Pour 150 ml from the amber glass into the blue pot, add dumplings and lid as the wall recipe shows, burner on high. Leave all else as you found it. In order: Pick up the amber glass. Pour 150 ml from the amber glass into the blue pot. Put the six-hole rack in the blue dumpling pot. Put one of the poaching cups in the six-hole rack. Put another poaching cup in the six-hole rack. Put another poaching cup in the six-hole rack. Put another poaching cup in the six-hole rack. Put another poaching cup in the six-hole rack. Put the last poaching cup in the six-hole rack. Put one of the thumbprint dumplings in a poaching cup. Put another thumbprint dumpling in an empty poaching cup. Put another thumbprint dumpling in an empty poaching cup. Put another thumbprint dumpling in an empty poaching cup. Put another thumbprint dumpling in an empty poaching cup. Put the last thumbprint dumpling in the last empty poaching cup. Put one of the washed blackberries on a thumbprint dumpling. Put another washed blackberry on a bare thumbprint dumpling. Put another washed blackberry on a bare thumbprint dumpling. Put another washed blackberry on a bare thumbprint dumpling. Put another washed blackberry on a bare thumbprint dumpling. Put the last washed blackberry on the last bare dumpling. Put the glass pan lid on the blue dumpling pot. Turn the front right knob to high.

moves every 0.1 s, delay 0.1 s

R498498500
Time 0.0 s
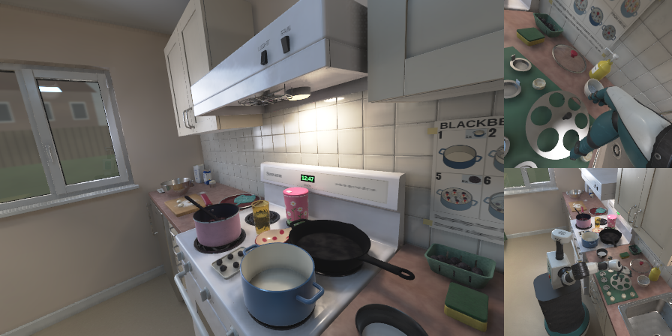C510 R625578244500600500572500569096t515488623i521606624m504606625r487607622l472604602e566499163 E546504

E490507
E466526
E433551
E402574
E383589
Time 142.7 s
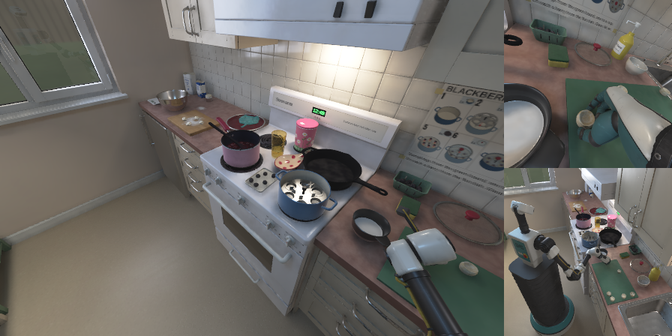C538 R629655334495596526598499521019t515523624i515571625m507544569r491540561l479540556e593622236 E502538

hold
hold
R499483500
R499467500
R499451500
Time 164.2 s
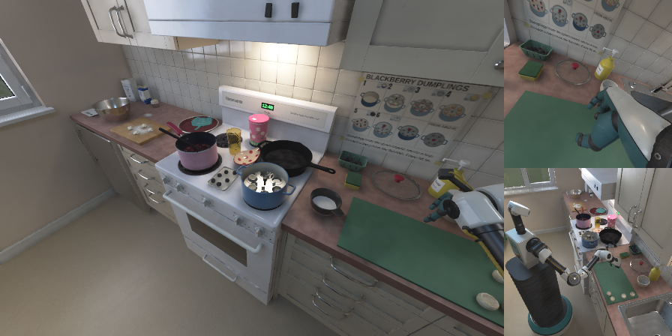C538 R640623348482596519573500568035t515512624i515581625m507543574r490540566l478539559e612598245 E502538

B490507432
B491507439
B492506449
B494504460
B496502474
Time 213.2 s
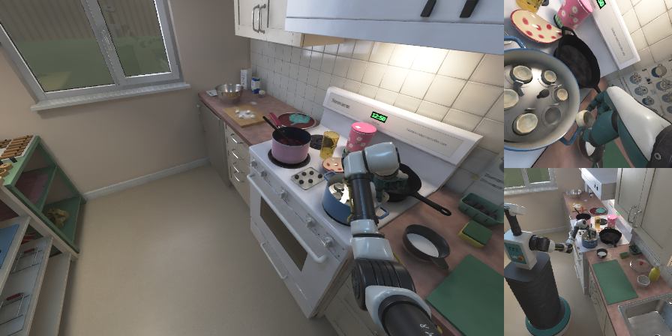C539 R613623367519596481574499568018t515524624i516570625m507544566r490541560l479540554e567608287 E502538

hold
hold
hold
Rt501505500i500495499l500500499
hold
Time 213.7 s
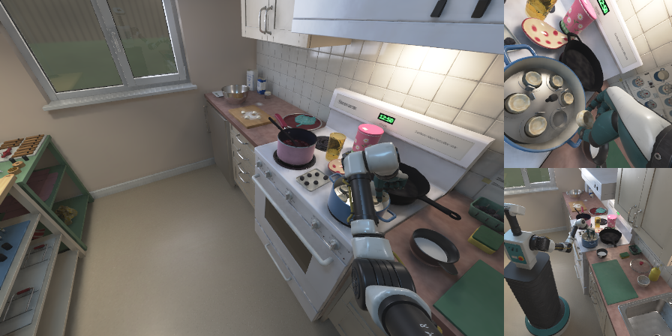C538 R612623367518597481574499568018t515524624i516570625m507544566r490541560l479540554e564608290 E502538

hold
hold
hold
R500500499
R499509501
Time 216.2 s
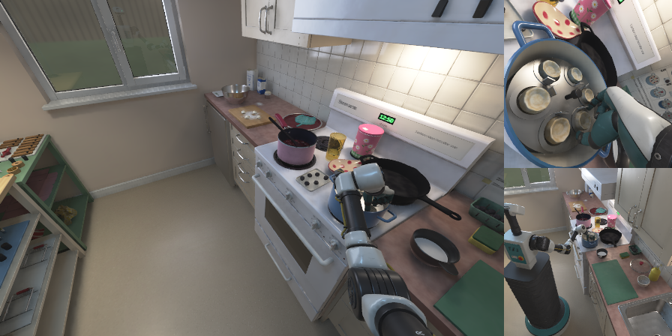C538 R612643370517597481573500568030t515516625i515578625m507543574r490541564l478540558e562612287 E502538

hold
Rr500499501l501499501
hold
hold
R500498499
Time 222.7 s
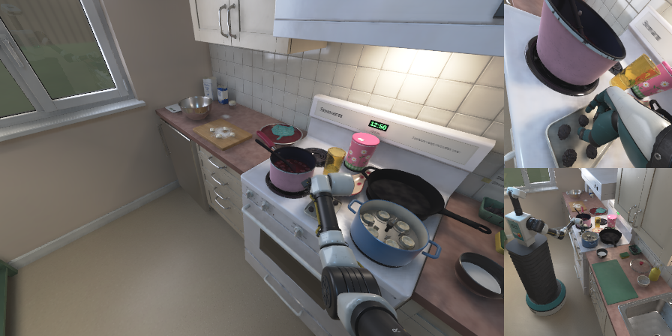C538 R569656390500600500512500599019t515523624i515571626m507543574r490540566l479539560e549613288 E502538

hold
Rt500506500i500494499
Rt500510500
Rt500505500i500494500
Rt500504500
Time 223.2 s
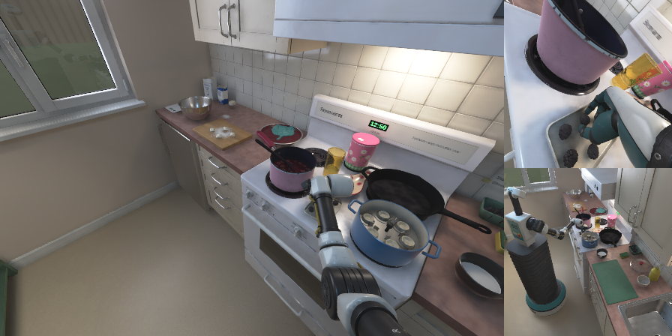C538 R569656390500600500512500599010t515530624i515566625m507543574r490540566l479539560e549613288 E502538

Rt500499500i499500500
Rt500504499i500497499m500500498r500500499l500500498
Rm500500497r500500497
Rt501505499i501496499m500500497l501500497
Rm500500497r500500497
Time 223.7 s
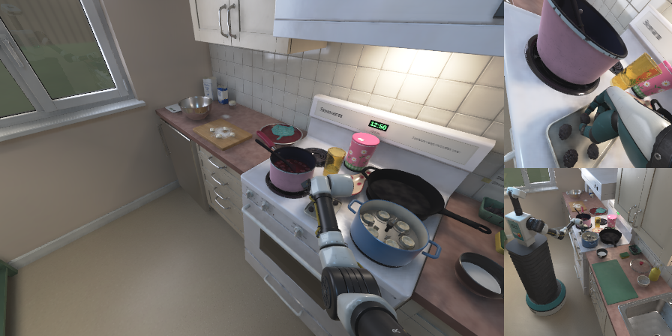C538 R569656390500600500512500599009t515531624i515565625m507543572r490540564l478539558e549613288 E502538

Rt500504499m500500497r500501498l500501498
Ri500496499
Rr500501499
R499491499
R499479499
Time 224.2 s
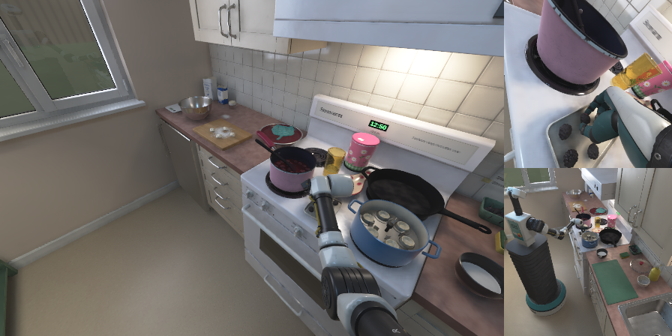C538 R569656390500600500512500599008t515531624i515565625m507544569r490541561l478540556e549613288 E502538

R499464499
R499452499
R500445498
R503443496500501500500
R511453488500505500500
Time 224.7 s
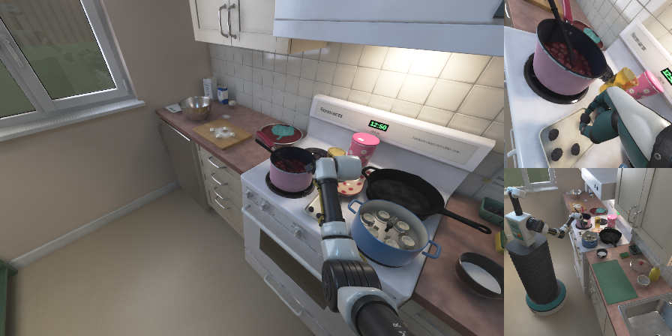C538 R569635389500600500512500599008t515531624i515565625m507544569r490541561l478540556e550611290 E502538

R525469476500511500500
R535485465499516500500
R539494461499517500500
R539497461499518500500
R540499462500518500500
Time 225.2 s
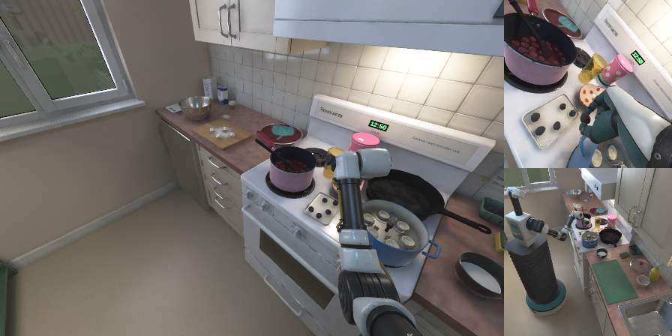C538 R585624375500600500535500594008t515531624i515565625m507544568r490541561l478540556e558614286 E502538

R540499462500519500500
R539499462499518500500
R539498462499518500500
R540498461500518499500
R540498461500518500500
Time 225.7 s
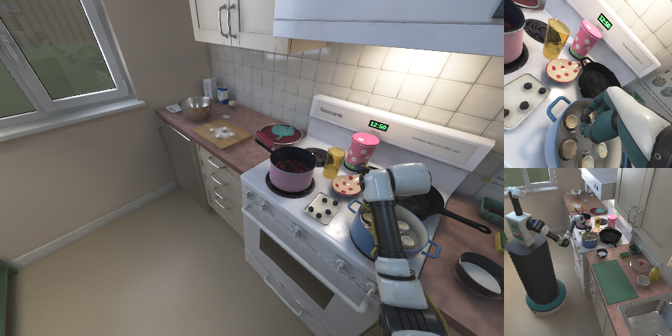C538 R606624355500600500564500577008t515531624i515565625m507544568r490541561l478540556e574619272 E502538

R539498462500518500500
R535497466499516500500
R527498473499513500500
R517498482500509499500
R507498492
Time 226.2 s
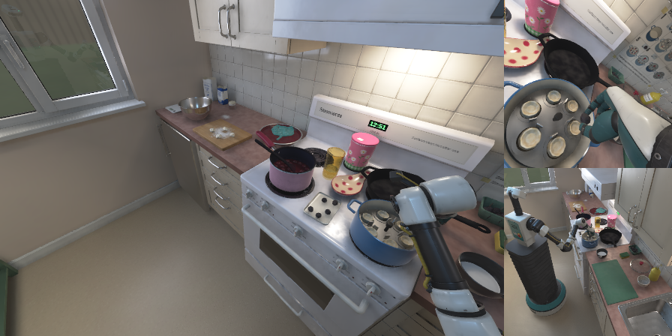C538 R623624339500600500582500557008t515531624i515565625m507544568r490541561l478540556e594615255 E502538

hold
hold
hold
hold
hold
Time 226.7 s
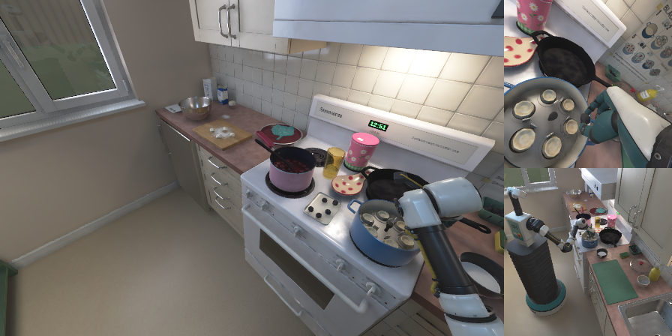C538 R625624338501600500583499555008t515531624i515565625m507544568r490541561l478540556e597614253 E502538

R499499500t501503499l501500499
hold
R499499500
hold
hold
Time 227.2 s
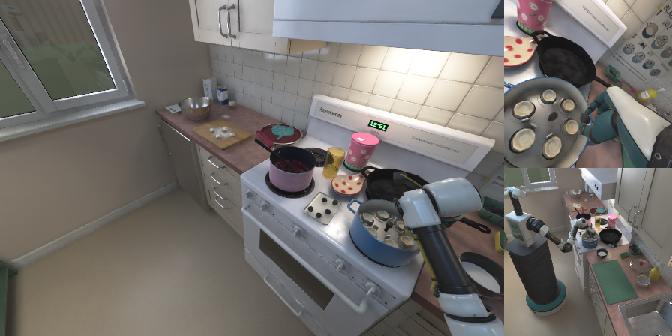C538 R625624338501600500583499555008t515531624i515565625m507544568r490541561l479540555e597614253 E502538

R500511497499500501500
R501523496
R501528496
R499525498
R498521499
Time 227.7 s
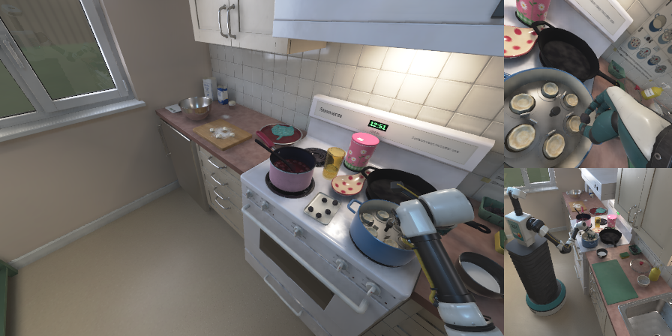C538 R625634337499600499583501555008t515531624i515565625m507544568r490541561l479540555e596616250 E502538

R499516500t500502500i500497500
R499509500t500501500i500499500
Rt500499500i500501500
Rt500497500i500503500
hold
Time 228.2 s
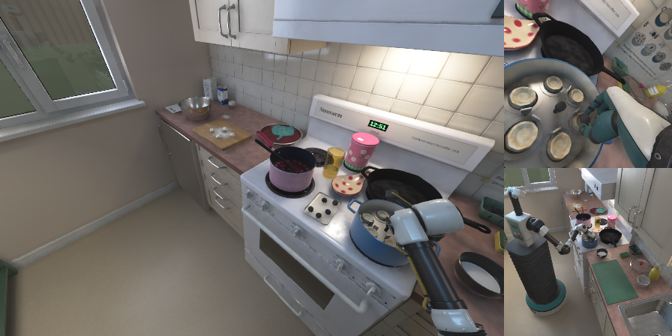C538 R625640337499600499583501555010t515530624i515566625m507543568r490541561l479540555e594619248 E502538

hold
Rt500498500m500500502r500500502l500500502
Rt500498500l500499502
Rt500498500m500501503l500499503
Rm500500502r500500502
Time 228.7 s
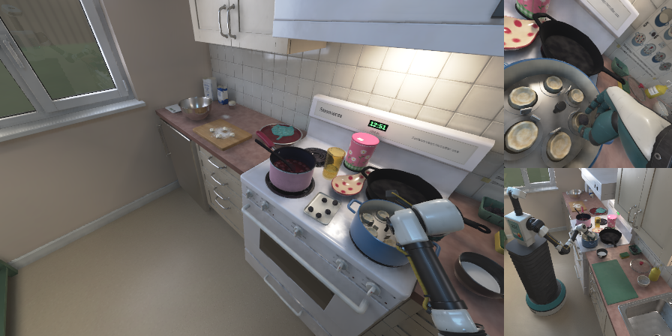C538 R625640337500600499583501555014t515527624i515568626m507543570r490541562l479540556e594619248 E502538

Rm499500502l500500502
Rm499500502r499500502l500500502
Rm500500502
Rm500500502r500499501
R499491500r500499501
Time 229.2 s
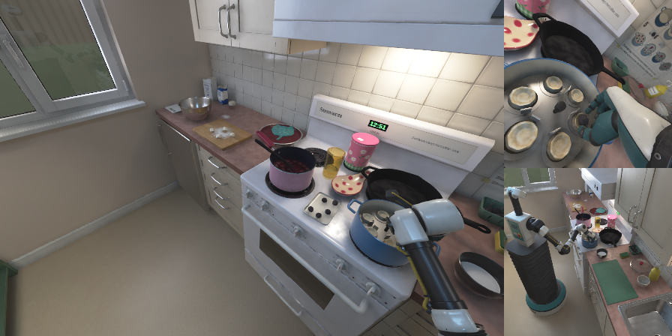C538 R625640337500600499583501555015t515526624i515568626m506543573r490541565l478539560e594619248 E502538

R499477500
R495465504500499500500
R487459513500497500500
R478467524500494500500t500497501i500502500
R468482536500490500500
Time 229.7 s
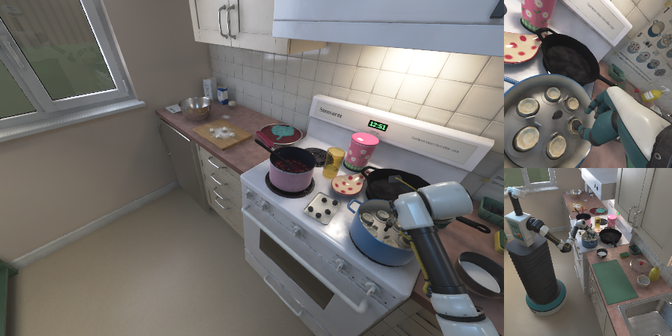C538 R622626341500600500582500558015t515526624i515568626m506543574r490540566l478539560e594616254 E502538

R463495543500488500500t500498500
R461498546500488500500
R462499545500488499500
R462498544501488499500
R462498543501488500500
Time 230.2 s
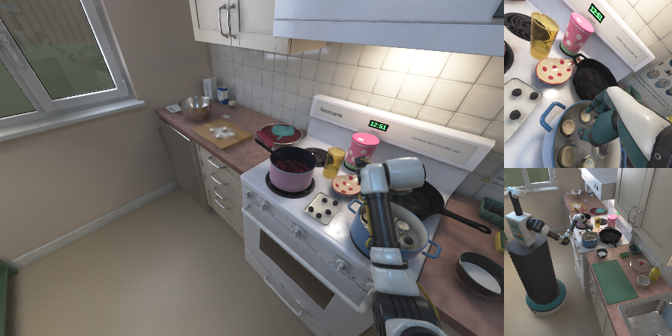C538 R604624363500600499568501573019t515523624i515570626m506543574r490540566l478539560e572617276 E502538

R462498543501488500500
R462498543501488500500
R462498543501489500500
R465498539501490500500
R472498531501492500500
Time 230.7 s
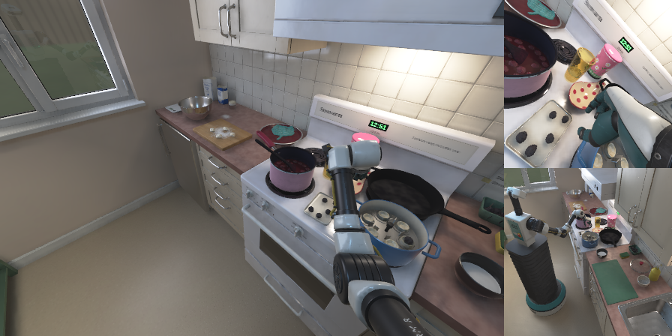C538 R587624384500600499553501585019t515523624i515570626m506543574r490540566l478539560e555608292 E502538

R482498520501494500500
R492498508
hold
hold
R499498498
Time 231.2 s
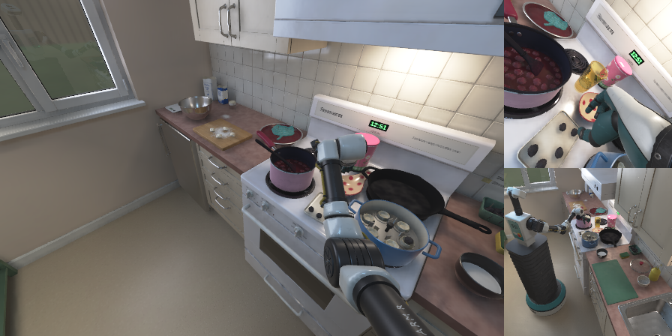C538 R579624393500600500545500589019t515523624i515570626m506543574r490540566l478539560e551601298 E502538

hold
R498506499
R498519500
R498535500500500499500
R497547500
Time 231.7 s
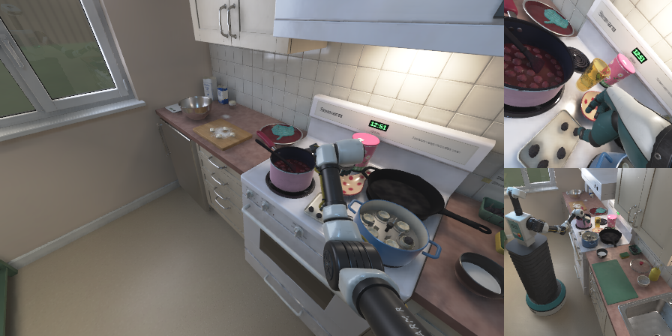C538 R579630393500600500545500589019t515523624i515570626m506543574r490540566l478539560e551603297 E502538

R497551500
R498546500
R499536499
R499527498
R499516499
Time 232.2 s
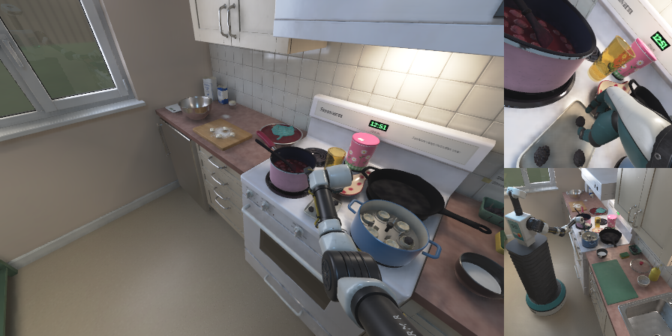C538 R578653394500600500545500589019t515523624i515570626m506543574r490540566l478539560e550607294 E502538

R499506499
hold
hold
Rt500505500i500494500
hold
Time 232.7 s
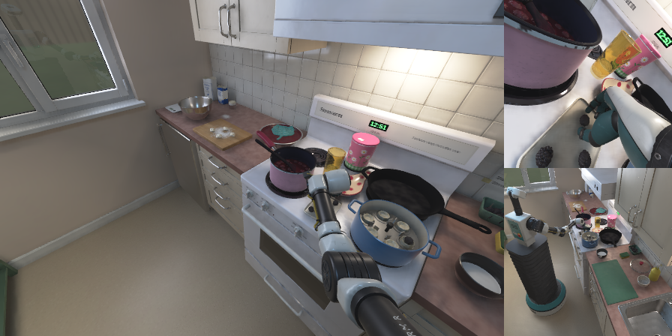C538 R578656394500600500545500589019t515523624i515570626m506543574r490540566l478539560e550607294 E502538

Rt500505500i500494500
Rt500504500i500494500
Rt500501500i500497499
Rt500504499i500495498m500500498r500501498l501500498
Rm500500497r500500497
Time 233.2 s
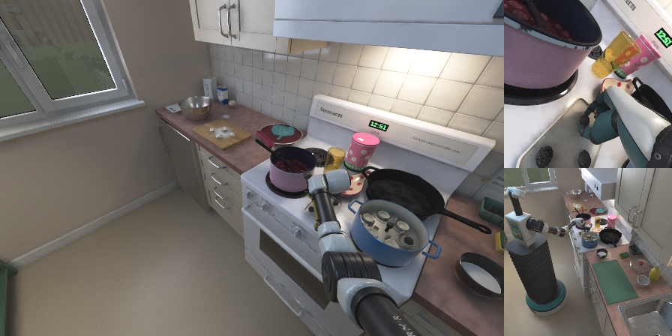C538 R578656394500600500545500589011t515528625i515564626m506543574r490540566l478539560e550607294 E502538

Rt501506499i501495499m500500497r500500497l501500497
Rm500500497r500500497
Rm500500497r500501498l500501498
hold
hold
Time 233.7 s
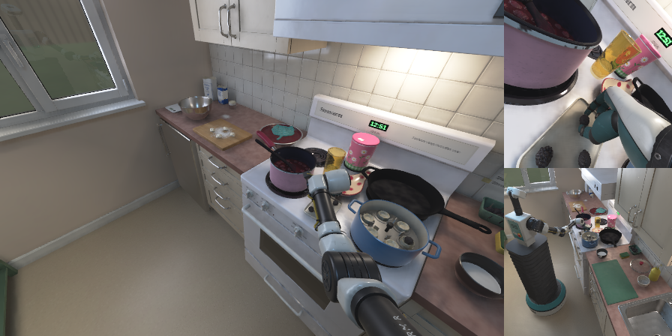C538 R578656394500600500545500589010t515528625i516563625m506544570r490540562l479540556e550607293 E502538

hold
hold
hold
hold
R499484498
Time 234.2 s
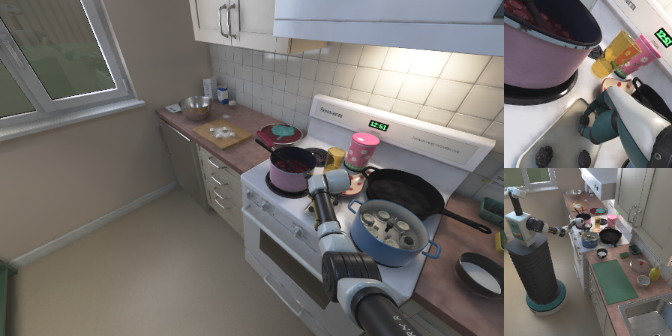C538 R578656394500600500545500589010t515528625i516563626m506544569r490541561l479540556e550607293 E502538

R499469498
R499454499
R499447498
R502442497
R508447492500499500500
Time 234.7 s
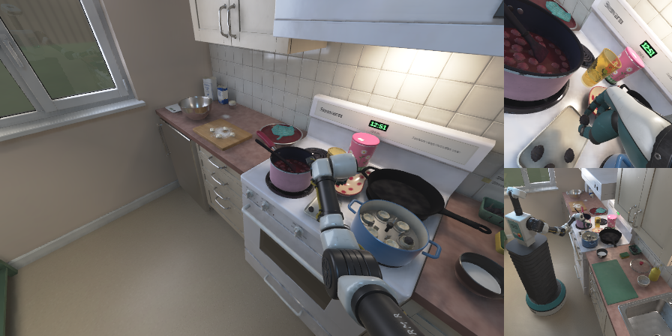C538 R579637393500600501545499589010t515528625i516563626m506544569r490541561l479540556e550606294 E502538

R521462481500497500500
R534479470500495500500
R541492464499494500500
R543496463500493500500
R543498463500493501500
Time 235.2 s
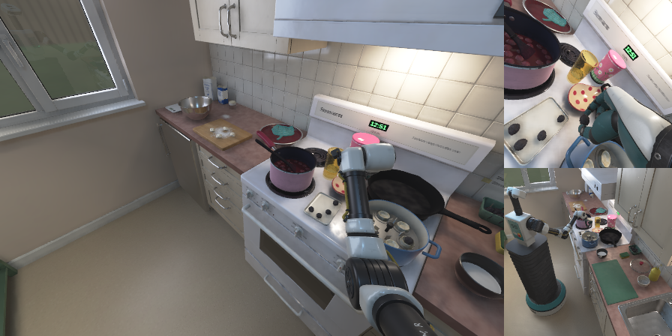C538 R594624381501600501538499592010t515528625i516563626m506544569r490541561l479540556e561609290 E502538

R543498463500494500500
R542498463500494500500
R542499463500494500500
R543498463500494501500
R541498465500494501500
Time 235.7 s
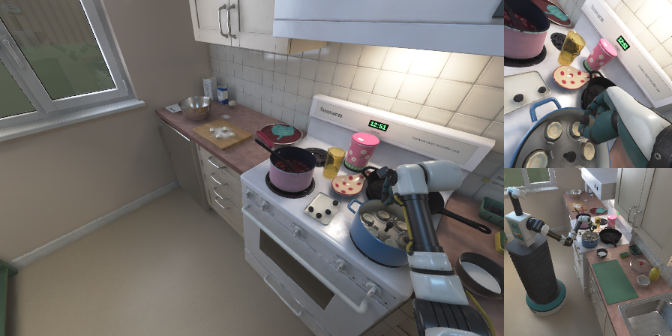C538 R616625362501600501528499596010t515528625i516563626m506544569r490541561l479540556e588612271 E502538

R534497470500495500500
R525498477500496500500
R512498487
R503498495
R499498500
